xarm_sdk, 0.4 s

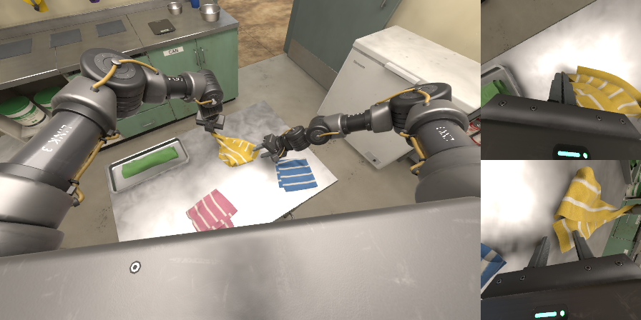R 524 -140 873, 27 59 -76, 32 69 65, 45. L 637 69 929, 29 10 -95, -23 -96 -17, 2. Base. Head -7 60. Camera 116 2 1536, 49 -7 -87, -12 -99 1
right.set_servo_cartesian([524.4, -140.4, 873.1, 139.8, -0.2, 155.2])
right.set_gripper_position(348)
left.set_servo_cartesian([637.2, 69.2, 929.3, -170.0, -14.9, -16.3])
left.set_gripper_position(14)
base.move(0.0, 0.0, 0.0)
head.move(-7.0, 60.2)

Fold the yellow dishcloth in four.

right.set_servo_cartesian([530.8, -120.7, 873.0, 139.8, -0.2, 155.2])
left.set_servo_cartesian([637.3, 69.1, 929.1, -170.0, -14.9, -16.3])
left.set_gripper_position(7)
